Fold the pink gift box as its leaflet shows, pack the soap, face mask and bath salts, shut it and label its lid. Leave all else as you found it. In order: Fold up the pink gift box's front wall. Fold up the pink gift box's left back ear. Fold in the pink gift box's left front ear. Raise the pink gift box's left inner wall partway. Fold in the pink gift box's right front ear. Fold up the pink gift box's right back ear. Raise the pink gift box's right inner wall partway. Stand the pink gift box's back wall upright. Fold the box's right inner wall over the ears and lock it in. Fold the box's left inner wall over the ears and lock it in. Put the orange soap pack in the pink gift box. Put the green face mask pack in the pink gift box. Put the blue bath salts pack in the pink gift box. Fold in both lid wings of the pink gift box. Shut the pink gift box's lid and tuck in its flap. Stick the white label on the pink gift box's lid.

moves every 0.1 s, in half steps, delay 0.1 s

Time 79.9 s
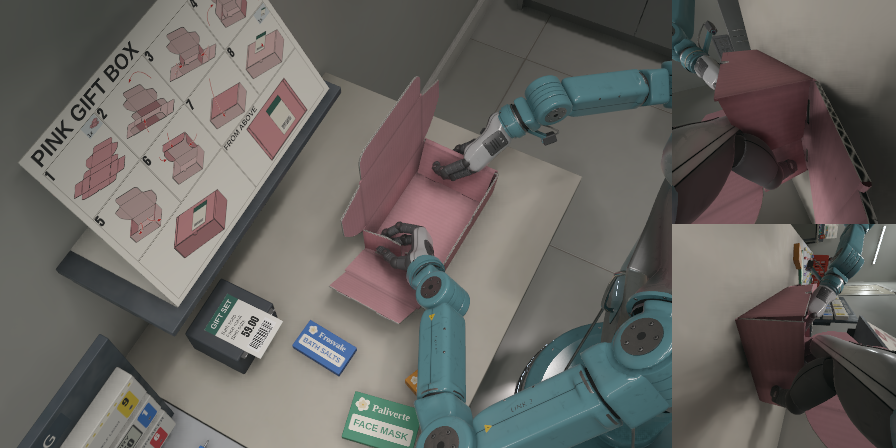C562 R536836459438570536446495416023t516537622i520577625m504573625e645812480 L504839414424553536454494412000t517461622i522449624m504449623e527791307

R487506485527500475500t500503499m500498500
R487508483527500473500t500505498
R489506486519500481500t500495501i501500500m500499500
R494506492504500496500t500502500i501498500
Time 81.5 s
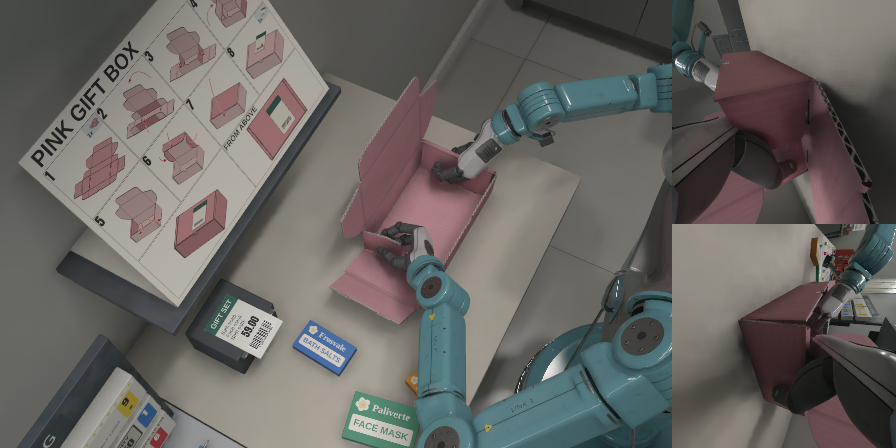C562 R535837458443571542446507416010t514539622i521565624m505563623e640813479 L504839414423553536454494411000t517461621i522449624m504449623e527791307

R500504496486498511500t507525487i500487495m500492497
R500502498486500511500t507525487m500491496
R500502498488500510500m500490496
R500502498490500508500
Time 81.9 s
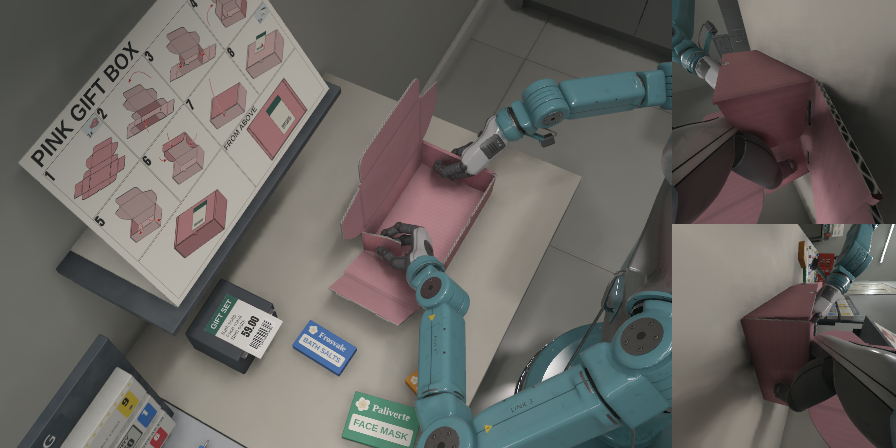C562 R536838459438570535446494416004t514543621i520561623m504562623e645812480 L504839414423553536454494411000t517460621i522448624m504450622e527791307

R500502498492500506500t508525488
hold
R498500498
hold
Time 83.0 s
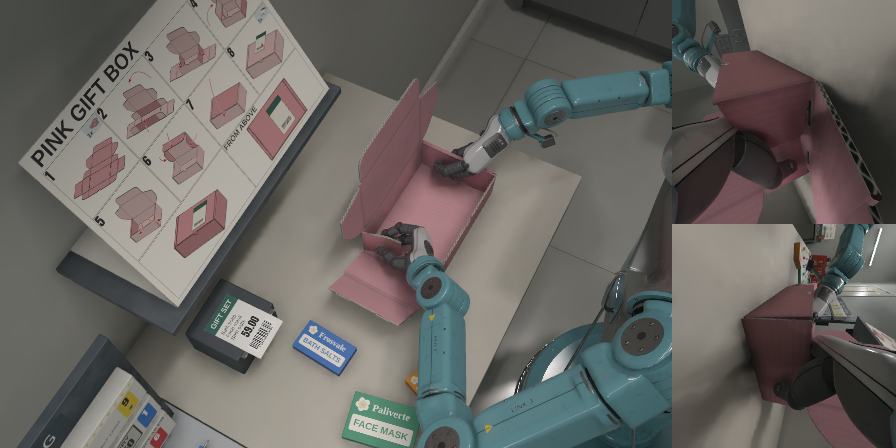C562 R536837459435568534447491416004t514543621i521562624m505563624e647812481 L504839414423553536454494411000t517460622i520448624m505449623e527791307

R490520496510498496500t507505498i500501500 Lt500496498i500506497m500499500
R492522496508498496500t505505499i500503501m500498500 Lt499497499i499505498
R494524496504498496500t503505499i500503501 Lt499498500m500499501
R496528496t498505498i500499500m500502501 Li500503499
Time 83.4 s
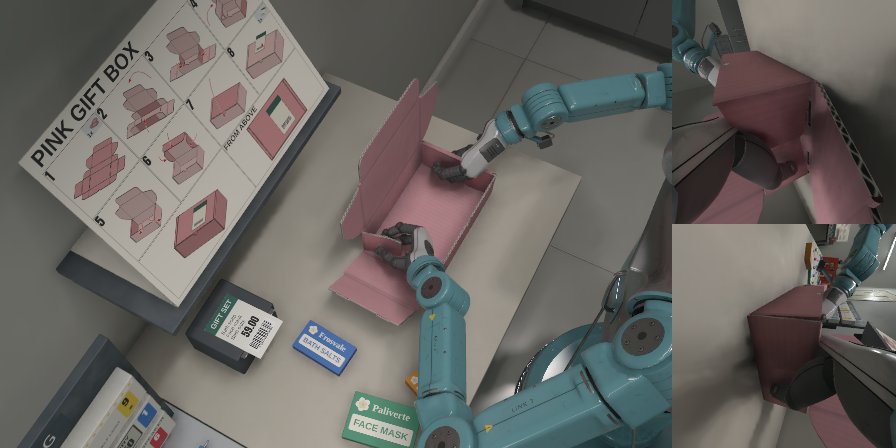C562 R535839458436567538448499414007t518539623i521562624m504560623e644813480 L504839414423553536454494411000t516462622i521448624m505448623e527791307

R496530498t498505498i500499500 Lt500498500
R496532498m500503501 Lm500499500
Lt500498499i500502499
Rt501505499i500501500
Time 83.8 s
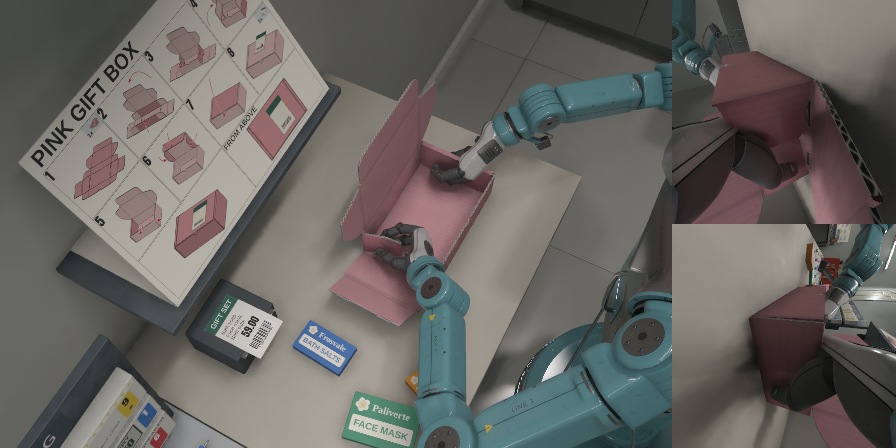C562 R534840458437568537449499414010t515538623i521562624m504562624e643812480 L504840414423553536454494411001t516463623i521448624m505447624e527791307

R498528502
Li500501500
R498502502500500500500 L498502502500500500500
hold
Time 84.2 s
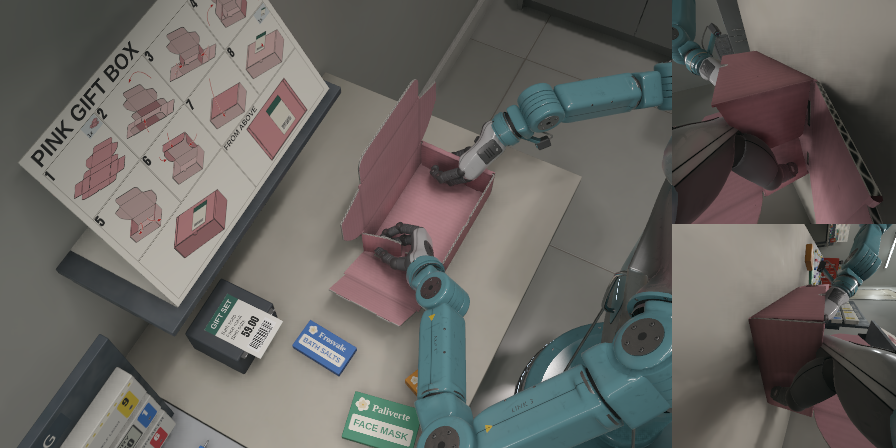C562 R534840458438569536449499414011t514537624i521563624m504563624e643812480 L504840414423553536454494411002t516464622i521448624m505446624e527791307

R494504500i500499500m500499500 Li500503499
Rt501505499 L500502498
hold
hold
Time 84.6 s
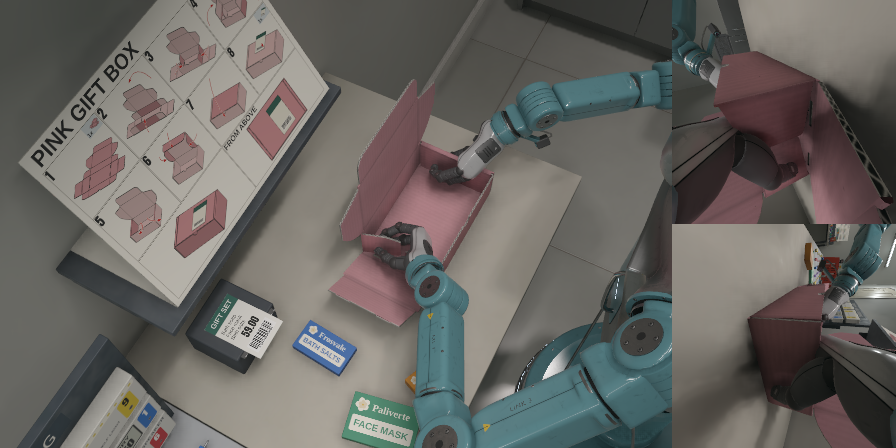C562 R534840458439570536448499414009t515539623i521563624m504563624e642812481 L503840414424554536454494411002t516464622i521447624m505446624e527791307

R500504498t501505498i500499500m500499500
hold
R500514498502498504500 L500508498502500504500
R502526496506498508500 L502514494504500508500
R504530496506498506500 L502516494
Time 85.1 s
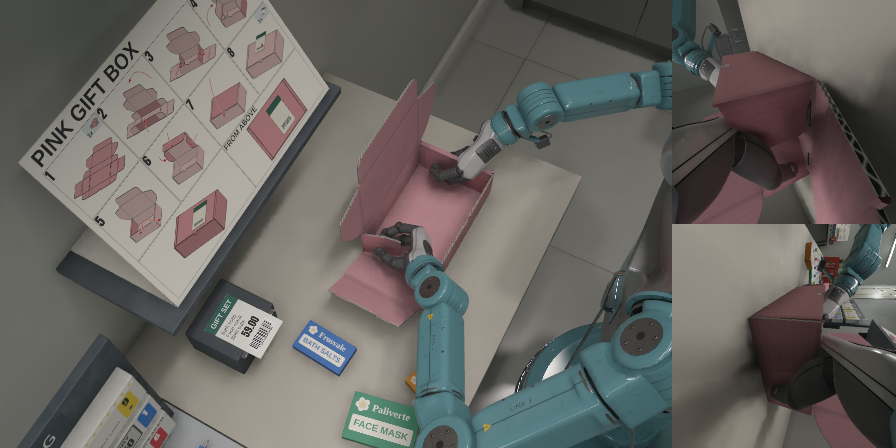C562 R534840458438569536448499414008t515539623i521562624m504562624e643812480 L503840414423553536454494411002t516464622i522447624m505446624e527791307

hold
Lt500497500
hold
Rt501507498 Li499502500
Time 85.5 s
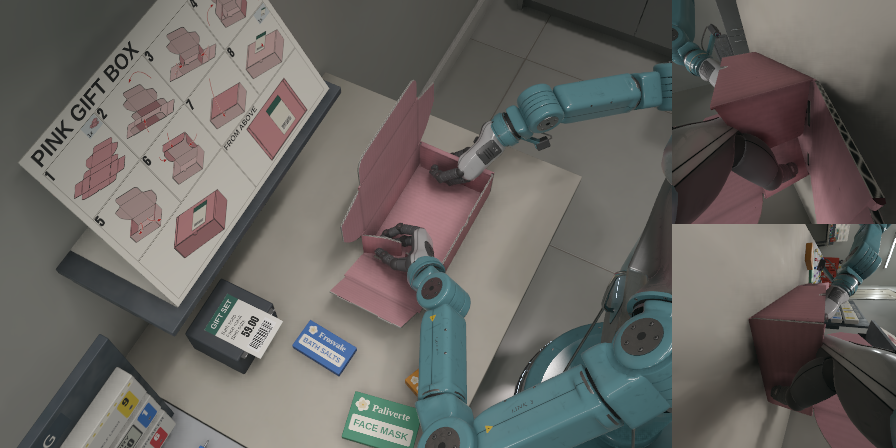C562 R534840457438569536449499414008t515538623i521561624m504561624e643812480 L504840414423553536454493411002t516464623i521448624m505446624e528791307

Rt502514495i500495498m500497499 L500514498504500506500t500499500i500501500
Rt503522491i500489496m500495498 L500512496t500500499i501500500
R504526500508498508500t504523490i500489496m500494498 L502510496t500501499i501499499m500499500
Lt500502499i500498499m500498500
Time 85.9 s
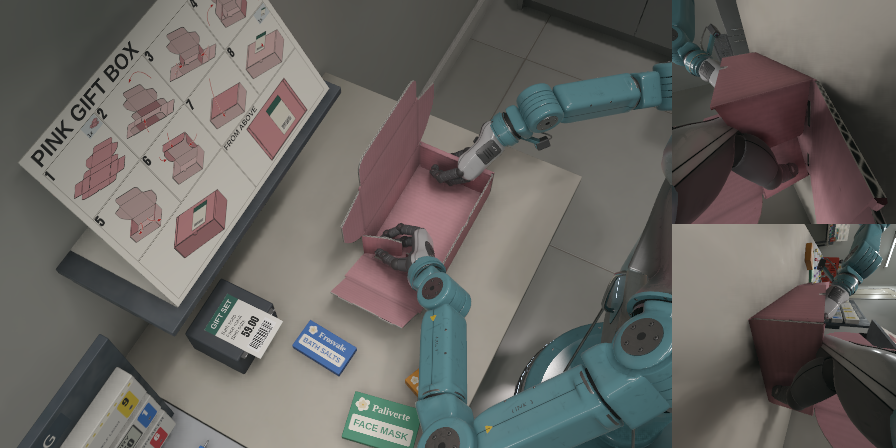C562 R534840457438569536448499414005t514540623i521560623m504561624e643812480 L504840413423553535454493411003t515465623i522447625m505446624e528792307

L502508498t500503500i500497500m500497500
L502504498t500504500i500496500m500495500
L502492488t500513501i500486501m500487501
R504526500 L505476476t500521501i500481501m500481501
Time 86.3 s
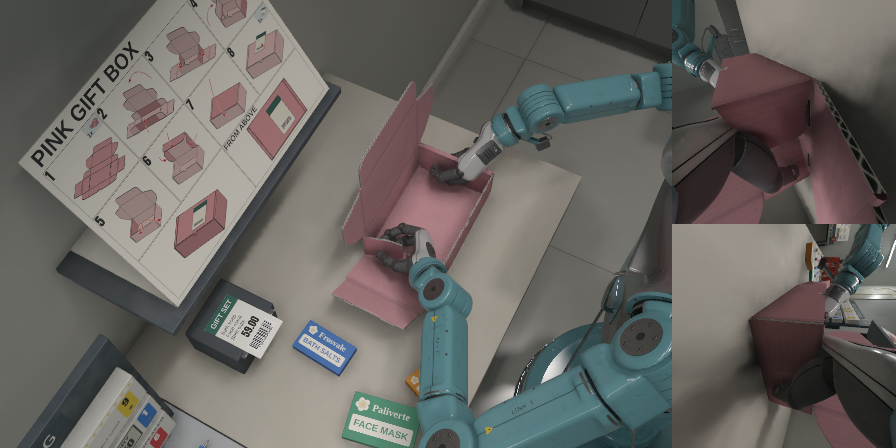C562 R534840457438569537448499414004t514541623i521560624m504561624e643813480 L504840413423553536454493411011t516469623i522443624m505442624e528792306

L507454470502500500500t500528500i499478501m500480501
L511438474498498492500t500523501i499479501m500479501
L513426478495496480500t500518500i499480500m500481500
L513420478491496470500t500514500i500481500m500481500
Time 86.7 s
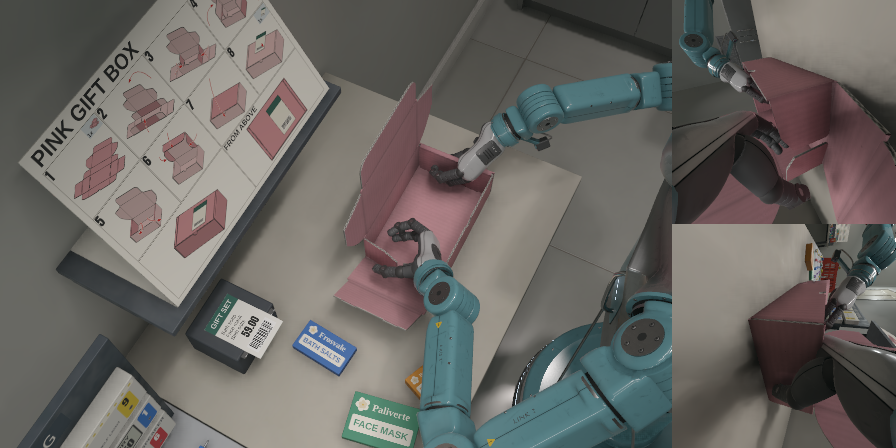C562 R534840457438569536449499414004t514541623i521560624m504561624e643812480 L507829407424556535455494411064t516497624i521418626m504418625e527786300

L503428472489500464500t500511500m500484500
L485444463492502460500t500506500i500491500e487406469
L474452457496502460500t500501500i500495500e497410464
L464462455499502462500e507432462
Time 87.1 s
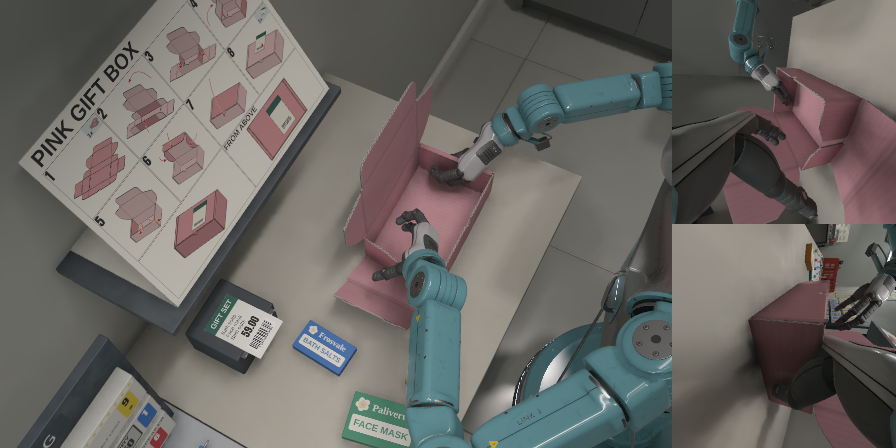C562 R534840457438569536449499414004t514541623i521560624m504561624e643812480 L507816400442575531454501411094t515509624i521400626m504399625e523769295

L460472454499502464500e513466466
L458476454499502464500e515494473
L460486448499504464500
L458502438501504466500
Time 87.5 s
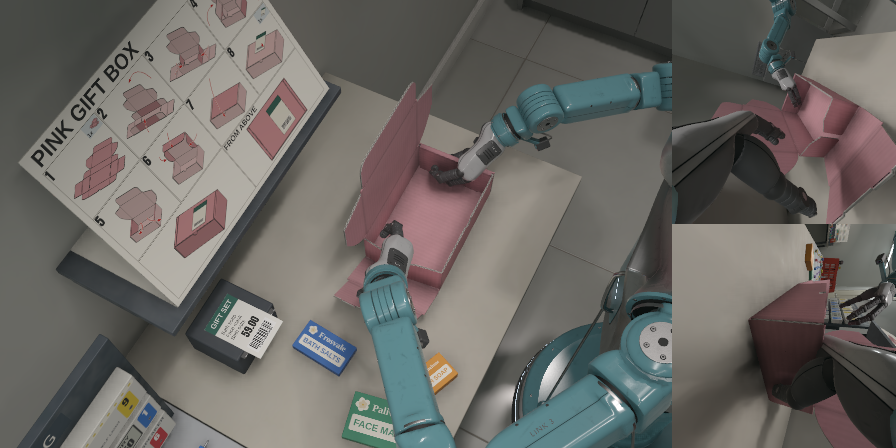C562 R534840457438569536449499414004t514541623i521560624m504561624e643813480 L500810389464588531455513412094t516508624i521398626m504399625e525760288

L460518434501504474500
L464534437499502482500
L466542439497502486500
L466546439497502486500
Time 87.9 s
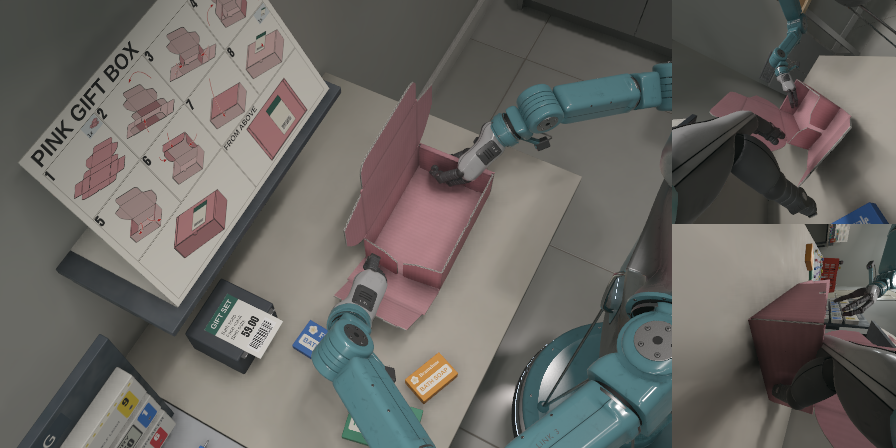C562 R534840457437569536449499414004t514541623i521560624m504561624e643813480 L493815375481593532456521413094t516508624i521398626m504399625e528762284

L466546439499500486500
L466544441496500488500
L476532457496500492500
L489516482498500496500
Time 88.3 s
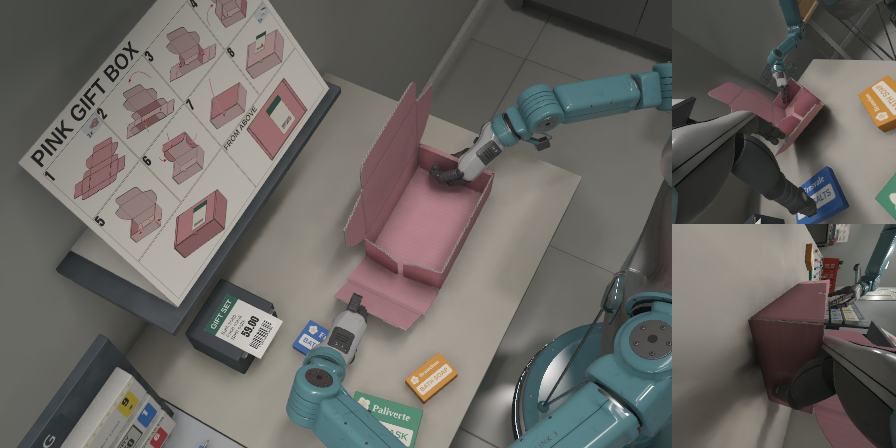C562 R534840457437569536449499414004t514541623i521560624m504561624e643813480 L486824362490594531457524413094t516508624i521398626m504399625e529766283

hold
hold
hold
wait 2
L500500500
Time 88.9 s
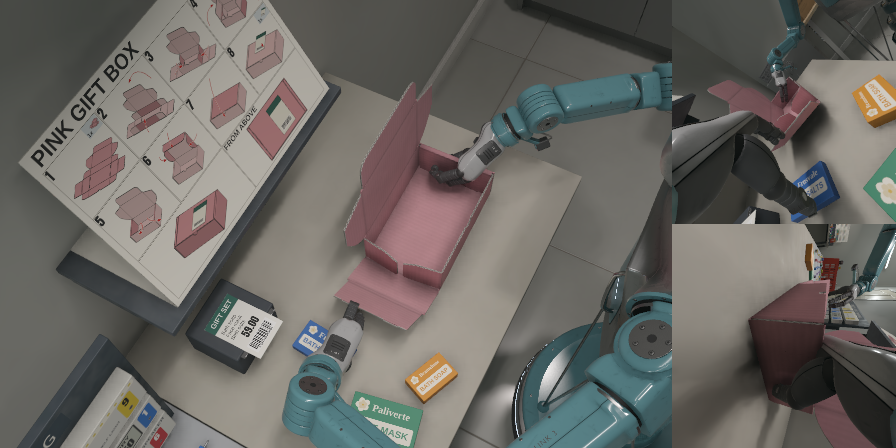C562 R534840457437569536449499414004t514541623i521560624m504561624e643813480 L486825361491595531457524413094t516508624i521398626m504399625e529766284

hold
hold
L502504500
L510522494500498500500
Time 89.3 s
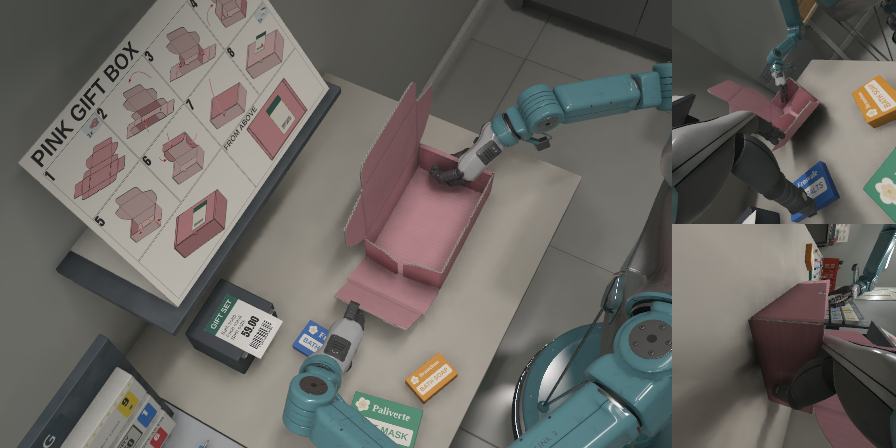C562 R534840457437569536449499414004t514541623i521560624m504561624e643813480 L486825361491595531458524413094t516508624i521398626m504399625e529766283

L520538493500494498500t500499500m500501500
L528528513504494498500t500496501i500499500e506500492
L530506541506498498500t500491502i500502501m500502500
L532474559506500502500t499499500i500502500
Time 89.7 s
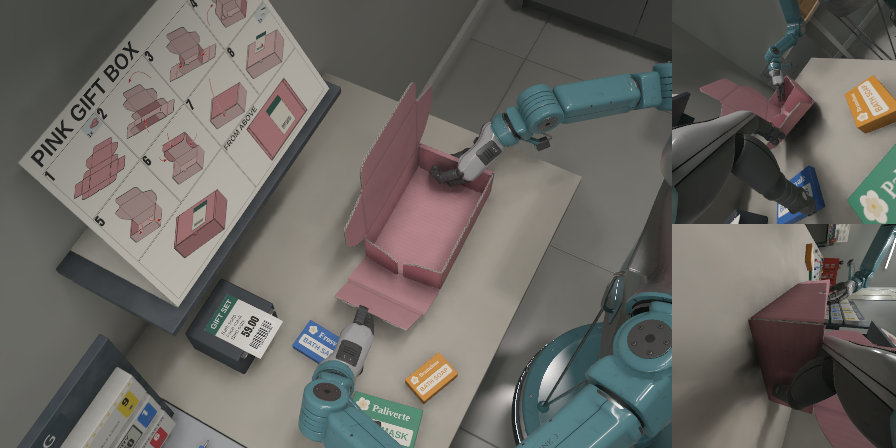C562 R534840457437569536449499414004t514541623i521560624m504561624e643812480 L491830362490594532461526412092t516506624i521398626m504400625e531767281

L535454567506498504500t499499500m500502500
L537446573504498508500t500503499i500501500m500500499
L539452578504498508500t500496501i500501501m500502500
L545464588506498508500t500487501i500507501m500505500
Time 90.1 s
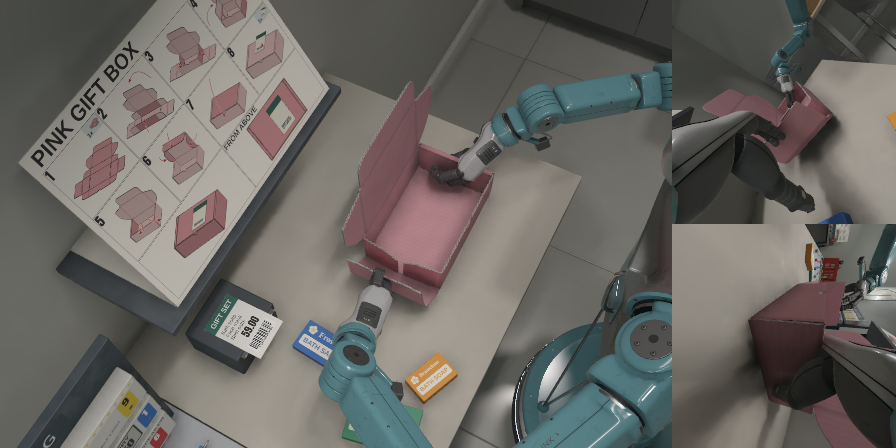C562 R534840457438569536449499414004t514541623i521560624m504561624e643812480 L498820376486592536460528412087t515504625i521401626m504403625e530765282

L548478596508496508500t500482502i500510502m500507501e475496535
L547490592510496508500t501476500i499514501m500509500e472494541
L539500580510496508500t501481499i500511500m500508500
L530516563508496510500t500494499i500503499m500503500
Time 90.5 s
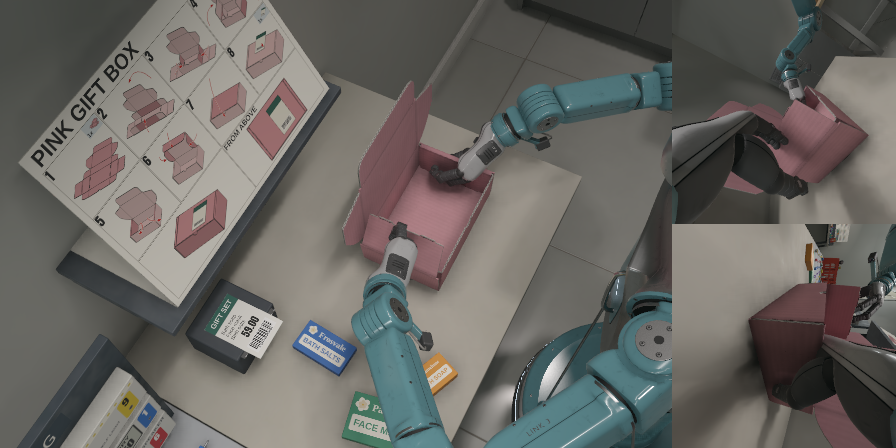C562 R534840457438569536449499414004t514541623i521560624m504561624e643812480 L507816396479589540461530413056t516483626i521415628m504411625e526764289

L524530549508496510500t499520498i501488497m500494500
L518546541510496510500t499523499i501484497
L517556537510496508500t500509499i501494498m500504500
L513556529508496508500t500504499i500495498m500502500
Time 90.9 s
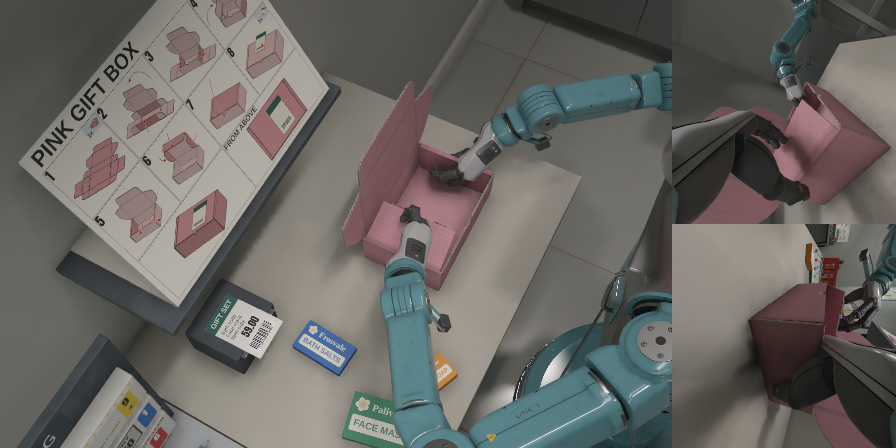C562 R534840457438569536449499414004t514541623i521560624m504561624e643812480 L512822406471584545461533414073t515496625i521408625m504407625e522766296

L505548518506496510500t500499500i500501500
L496536510502498512500i500501501m500499500
L490526510497500514500t500497500i500507501m500503500
L486520509493502514500t500493500i500508501m500502500
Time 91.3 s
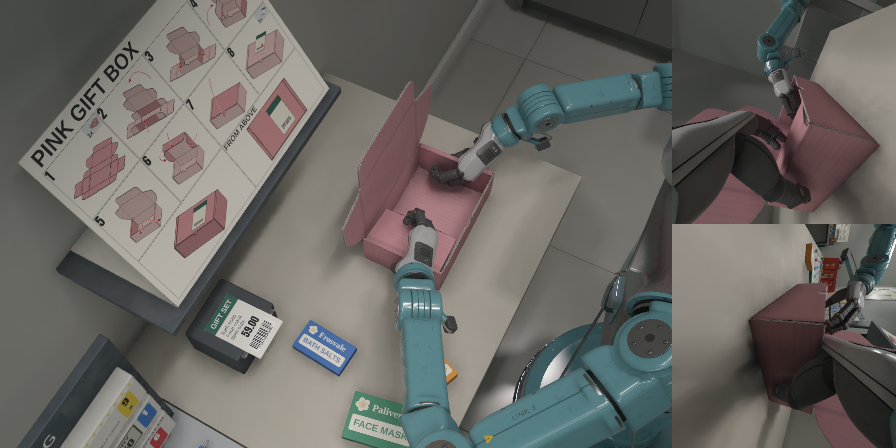C562 R534840457438569536449499414004t514541623i521560624m504561624e643812480 L513831410464580548460533414071t515496625i521408625m504411625e524777299

L486518509490504512500t501488500i500510501m500504500
L488514508487502514500t500495500i500504500m500501500
L492512506485502513500t500495500i500505500m500503500
L496510504483500515500t500496500i500505500m500503500
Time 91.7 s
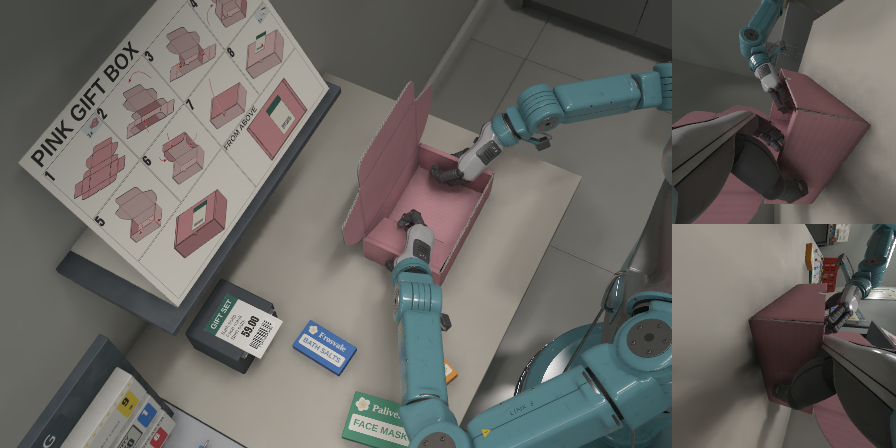C562 R534840457438569536449499414004t514541623i521560624m504561624e643812480 L511834411458580542456523413059t515489625i521415626m504414626e523779302

L498508502481500519500t500495500i500505500m500504500
L500508502481498519500i500505500
L498508502479498517500t499495499i500505499m500503499
L498508500479500517500t499495499m500503499
